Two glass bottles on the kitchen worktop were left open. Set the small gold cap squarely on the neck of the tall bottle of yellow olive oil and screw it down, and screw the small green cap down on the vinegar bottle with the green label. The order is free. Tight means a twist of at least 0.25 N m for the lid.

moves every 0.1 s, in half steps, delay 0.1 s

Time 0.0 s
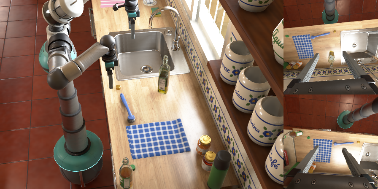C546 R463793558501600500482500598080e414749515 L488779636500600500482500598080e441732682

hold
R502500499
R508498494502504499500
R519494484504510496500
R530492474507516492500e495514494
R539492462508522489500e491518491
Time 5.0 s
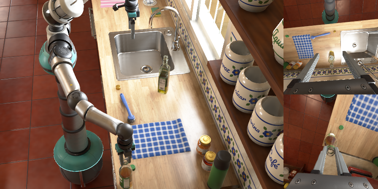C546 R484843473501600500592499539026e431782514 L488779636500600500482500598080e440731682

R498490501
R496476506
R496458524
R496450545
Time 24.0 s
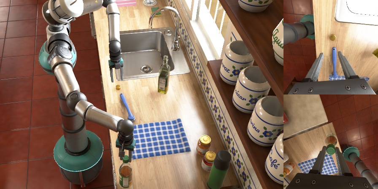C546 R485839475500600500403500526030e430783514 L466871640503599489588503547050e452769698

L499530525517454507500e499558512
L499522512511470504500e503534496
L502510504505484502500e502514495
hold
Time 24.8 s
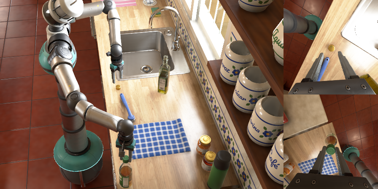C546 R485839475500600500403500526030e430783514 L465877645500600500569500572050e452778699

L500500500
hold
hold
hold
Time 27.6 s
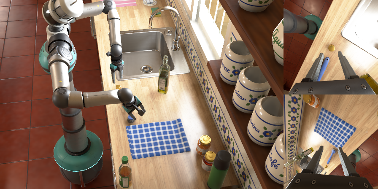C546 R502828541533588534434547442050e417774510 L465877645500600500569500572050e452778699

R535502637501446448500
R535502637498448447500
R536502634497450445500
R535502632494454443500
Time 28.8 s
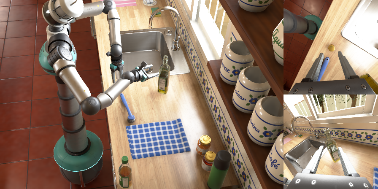C546 R523830622563535569564526428050e443807529 L465877645500600500569500572050e452778699

R529504550490492462500e512550552
R519504524494496479500e501536533
R508504507e498518514
Re499502503
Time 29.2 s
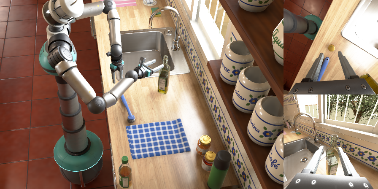C546 R529831635566522572574500432050e446818540 L465877645500600500569500572050e452778699

hold
hold
R500502500
hold
R500502500
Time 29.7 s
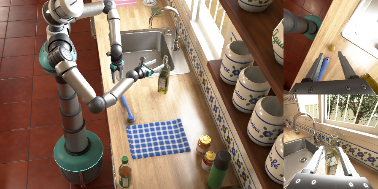C546 R530831634566522572573500432050e446818541 L465877645500600500569500572050e452778699

hold
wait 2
R508504503 L501512502
R518508509 L499524503
R530510519 L500542504
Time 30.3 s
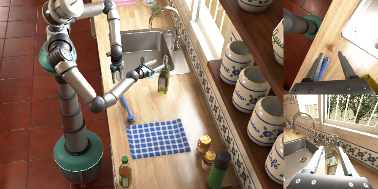C546 R531832635566522572573500432050e447818541 L465879645500600500569500572050e452778699

R538512526 L500554504e495554503
R537514533 L500558504e494556501
R532512533 L499554503e496544496
R524508526 L500542500
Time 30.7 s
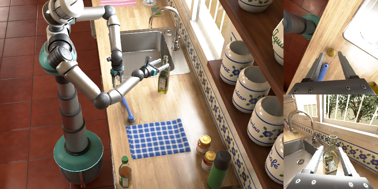C546 R539834642566522572574500432050e454818550 L465891646499600500569501572050e451790698

R516506514 L500528500
hold
R501500502 L500504500
R500500500
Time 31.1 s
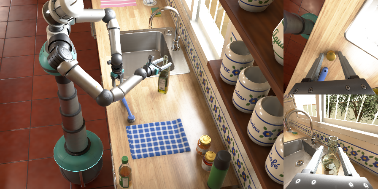C546 R541835644566522572573500432050e455818552 L465895646500600500569500572050e451792697

R500500500499500498460 L500500500500500500460
R500500500499500498460 L500500500500500500460
R500500500500500500460 L500500500500500500460
R500500500501500502464 L500500500500500500461
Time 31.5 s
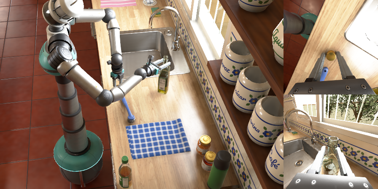C546 R541835644566522572573500432027e455818552 L465895646500600500569500572032e451793697

hold
hold
hold
hold
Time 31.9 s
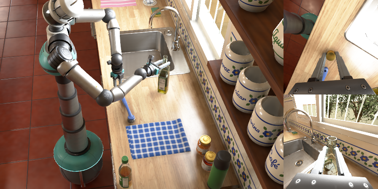C546 R541835643566522571573500432027e455818552 L465895646500600500569500572031e451793697

hold
hold
R497500504
hold
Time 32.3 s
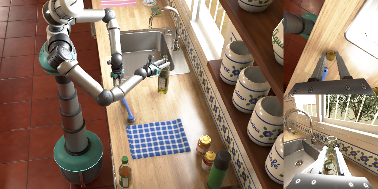C546 R541835644566522571573499432027e455818552 L465895646500600500569500572031e451793697

hold
R498500501503500501500
hold
R499498503 L500496500
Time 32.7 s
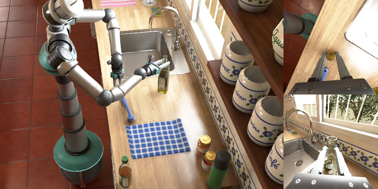C546 R541835644567522571573499432027e455818553 L465895646500600500569500572031e451793697

R495492503 L500484500
R487484504 L500468500500498500500
R470476506 L503446501502492499500
R451468509 L507426501502482499500
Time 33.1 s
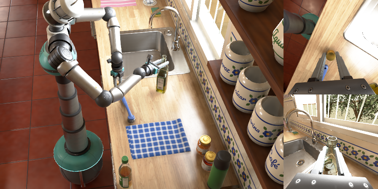C546 R538833645566523571573500432027e453820552 L466888646500600500568500574031e451788699

R436478512e454548503 L515416499503464501500
R431486514e444560512 L524412499503446501500
R437500513e443558515 L530414498504434500500
R449508510e449548514 L533416499506430499500
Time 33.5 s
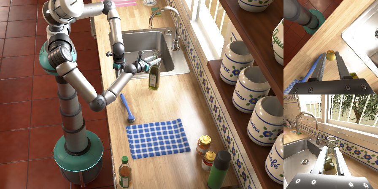C546 R525832647566523571573500432027e445828552 L470872646500600502543499590031e451780701

R465510506 L535414498506426499500
R479508504 L533414499506426499500e501446488
R490508503502500499500e482516509 L535414498505426497500
R496508500 L537416497507426496500
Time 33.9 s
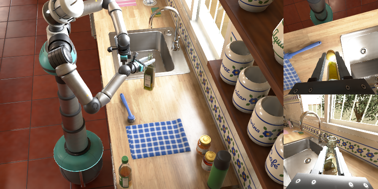C546 R519835648566522572573500432027e437836555 L478851646499600506483494598031e451767699

L539416498507426496500
L541418497506426495500
R500498500 L544420498506426495500
L548422498507426492500
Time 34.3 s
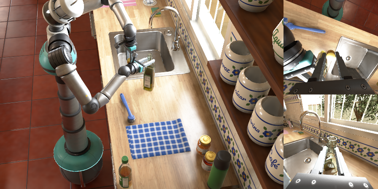C546 R519836648566522572573500432027e436837556 L486836646498599510439491579031e451761695

L555428497507426492500e503464456
L561432496507426492500
L570444496507426492500
L573456495508428489500
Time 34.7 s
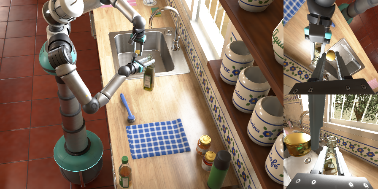C546 R519836648566522572573500432027e436837556 L498820645496599513407492535031e452754686

L570472496508436489500
L564486497506444490500
L551496499505456493500
L538500499504466494500
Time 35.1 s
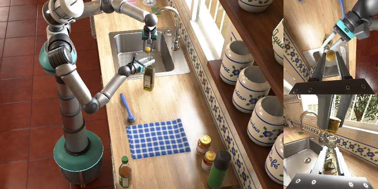C546 R519836648566522572573500432027e436837556 L513815644495598517401498486031e456759665

L521500498502480495500
L509500500501492497500
L502498504502498499500
hold
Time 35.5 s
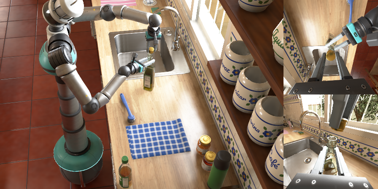C546 R519836648566522572573500432027e436837556 L516815644496598517403500477031e456762659

L500500500
hold
hold
R498500501
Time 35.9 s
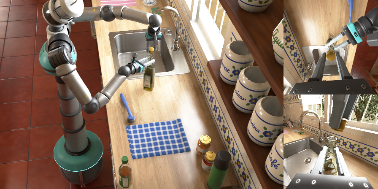C546 R519836648566522572573500432027e436837556 L516815644496598518403500477031e456762658

Re489510510
R500504500
hold
R500498500
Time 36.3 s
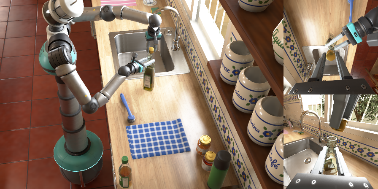C546 R519836648566522572574500432027e435838557 L516815644496598518403500477031e456762658

hold
hold
hold
hold
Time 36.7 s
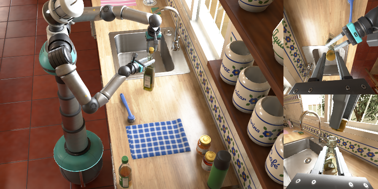C546 R519836649566522572574500432027e435838557 L516815644496598518403500477031e456762658

hold
hold
hold
hold
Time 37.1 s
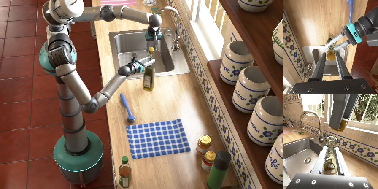C546 R519836649566522572574500432027e435838557 L516815644496598518403500477031e456762658

L496508504
L493516508
L495524507
L496528502
